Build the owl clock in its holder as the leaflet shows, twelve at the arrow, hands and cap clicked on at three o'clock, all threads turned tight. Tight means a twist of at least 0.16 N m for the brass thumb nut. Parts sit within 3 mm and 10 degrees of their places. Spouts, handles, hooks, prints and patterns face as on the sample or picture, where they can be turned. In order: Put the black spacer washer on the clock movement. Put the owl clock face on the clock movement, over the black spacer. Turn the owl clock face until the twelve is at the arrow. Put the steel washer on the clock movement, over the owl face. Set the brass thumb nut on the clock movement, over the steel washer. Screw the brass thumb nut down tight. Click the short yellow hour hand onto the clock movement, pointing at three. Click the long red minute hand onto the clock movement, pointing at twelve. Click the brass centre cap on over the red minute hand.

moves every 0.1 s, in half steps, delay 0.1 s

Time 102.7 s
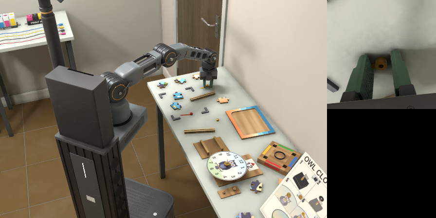C537 R550809714500600499600500503024e492727662

hold
hold
hold
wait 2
R500478500
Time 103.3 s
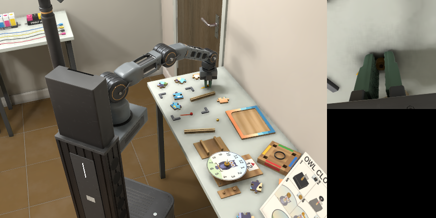C537 R550809714500600499600500503013e492727662

R500450500
R500422496
R501412488500496500500
R503406471502490499500
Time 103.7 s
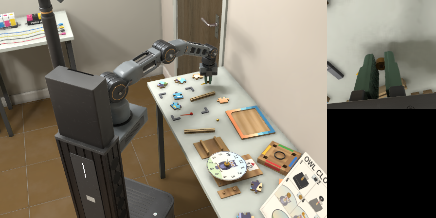C537 R550800713500600499600500503013e491720661

R502412453504486498500
R504428430503480494500
R507448410504474491500
R509468398504470486500
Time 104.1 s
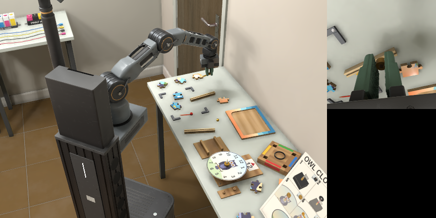C537 R551783704502600502599497513013e488701654

R510482391505468484500
R509490389504468482500
R510492386503470480500
R510494386499470480500
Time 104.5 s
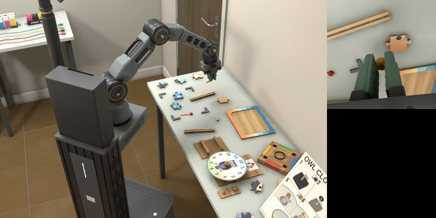C537 R553777679514599508591484537013e483682637

R510494386494472480500
R510494386492472481500
R510494386492474484500
R509496384488474486500
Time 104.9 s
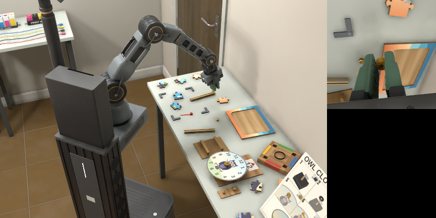C537 R554776658525596510580474554013e480676629

R507498385485476490500
R507500385483476493500
R507502385483476498500
R507504385483476502500
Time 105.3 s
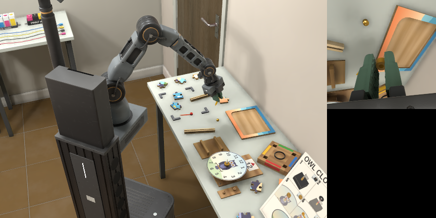C537 R556776631531595506565475571013e478672617

R506506384482478505500
R506508384482478509500
R504510384484476513500
R505512386488476515500
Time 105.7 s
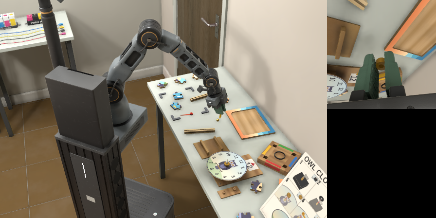C537 R557777609527596500555485582013e479673610

R504514387491476516500
R504516387491474516500
R503516385493472517500
R504516387496472518500
